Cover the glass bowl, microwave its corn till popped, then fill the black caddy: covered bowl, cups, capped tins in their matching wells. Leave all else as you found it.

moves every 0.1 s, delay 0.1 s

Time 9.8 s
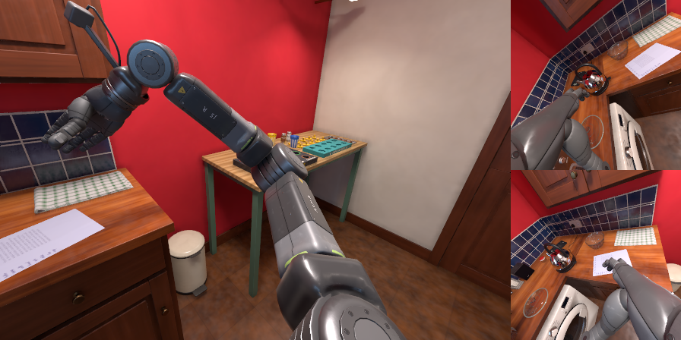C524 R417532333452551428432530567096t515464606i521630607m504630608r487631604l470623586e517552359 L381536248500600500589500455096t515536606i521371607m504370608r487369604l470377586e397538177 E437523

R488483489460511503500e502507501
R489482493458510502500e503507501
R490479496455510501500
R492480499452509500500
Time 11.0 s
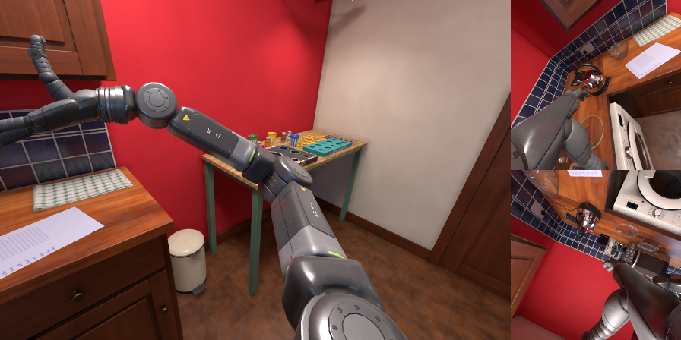C524 R405508338425435492451564441096t515464606i521630607m504630608r487631604l470623586e521560360 L381534248500600500589500455096t515536606i521371607m504370608r487369604l470377586e398537178 E437523

R494503510443495493500
R493507508444494494500
R493510507445494495500
R493514507444493495500
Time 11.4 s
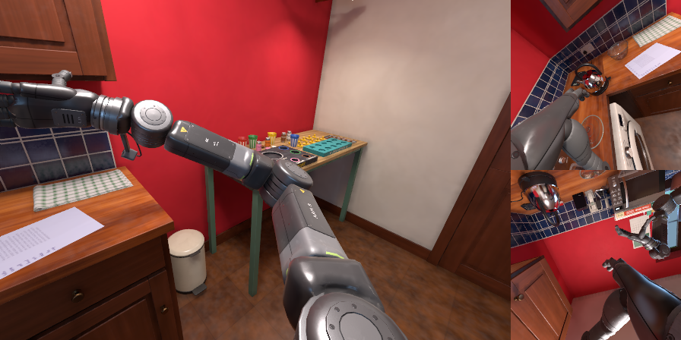C524 R402511344418454534461503408096t515464606i521630607m504630608r487631604l470623586e522561360 L381534248500600500589500455096t515536606i521371607m504370608r487369604l470377586e398537178 E437523

R494515507445492496500e498508500
R494518506446493497500e498507500
R495519505446493499500e496504499
R495523506447494499500e499505500
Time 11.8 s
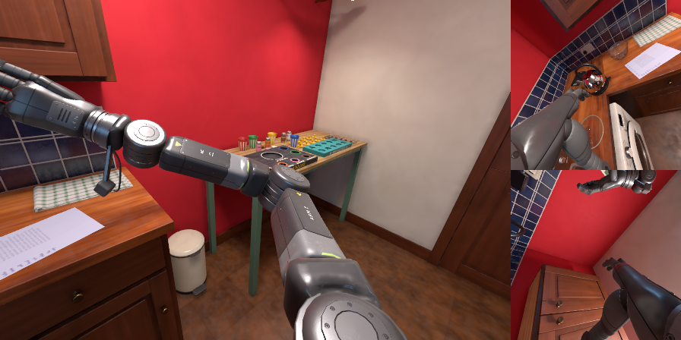C524 R398520348412493547468436430096t515464606i521630607m504630608r487631604l470623586e520564360 L381535248500600500589500455096t515536606i521371607m504370608r487369604l470377586e398538178 E437523

R496524506448495500500e499503500
R497528506449497501500e498504500
R499525506452499502500e499504500
R500527507455500503500e499504500
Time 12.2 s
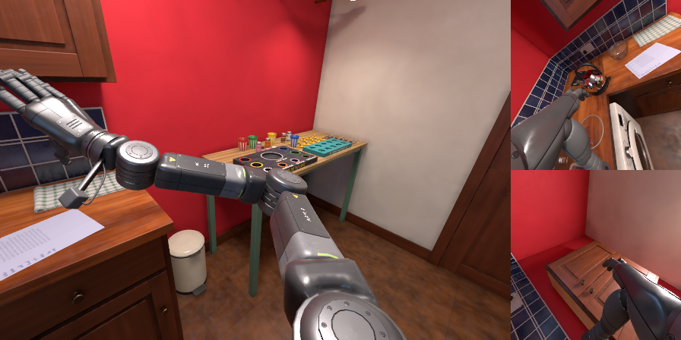C524 R396533351409524534472405491096t515464606i521630607m504630608r487631604l470623586e520567360 L381535248500600500589500455096t515536606i521371607m504370608r487369604l470377586e397538178 E437523

R501527507457501504500e498504500
R503528506458503504500e499504500
R504528506461505504500e498503500
R505527506464506504500e499503500
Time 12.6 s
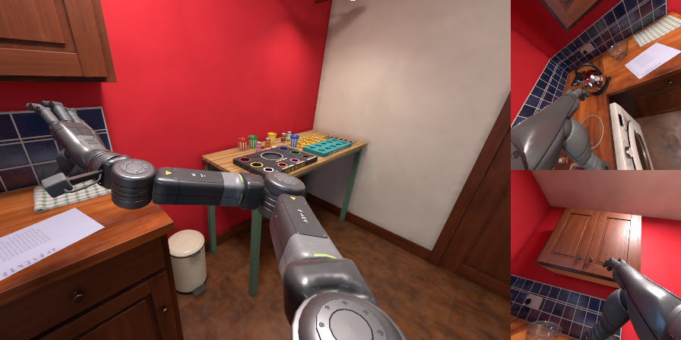C524 R397545354408535517477416549096t515464606i521630607m504630608r487631604l470623586e519568360 L381535248500600500589500455096t515536606i521371607m504370608r487369604l470377586e398538178 E437523

R506527506467507504500e499503500
R508525505469508505500e499503500
R508526504472508505500e499503500
R509525504475508504500e497503499
